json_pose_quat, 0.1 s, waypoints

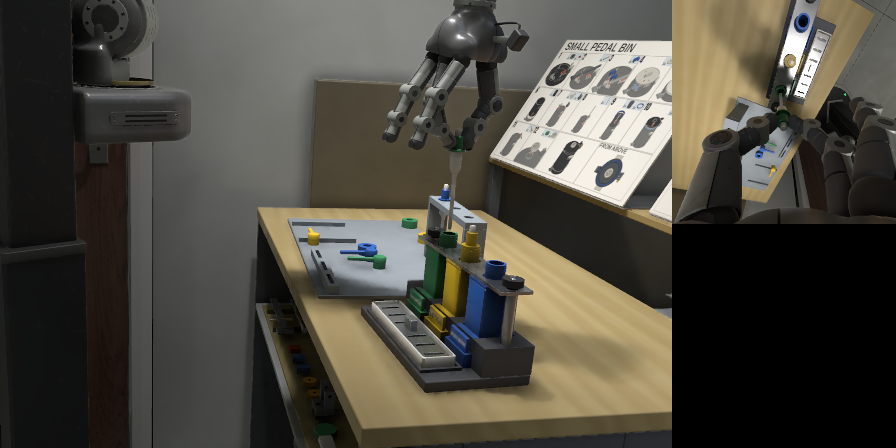R 374 -468 1120, -3 1 -100, -98 18 4, 10, tips 0 -19 175, 30 95 177, 0 14 178, -30 97 176. Base. Camera -450 -1146 1234, 64 73 -24, 76 -65 6
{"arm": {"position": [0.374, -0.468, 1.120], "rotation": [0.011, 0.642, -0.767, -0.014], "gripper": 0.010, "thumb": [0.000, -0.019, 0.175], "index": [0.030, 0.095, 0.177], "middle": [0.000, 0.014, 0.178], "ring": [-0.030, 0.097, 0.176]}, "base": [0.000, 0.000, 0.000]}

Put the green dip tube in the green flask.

{"arm": {"position": [0.375, -0.470, 1.084], "rotation": [0.011, 0.641, -0.767, -0.011], "gripper": 0.000, "thumb": [0.000, -0.010, 0.172], "index": [0.030, 0.094, 0.177], "middle": [0.000, -0.002, 0.172]}}
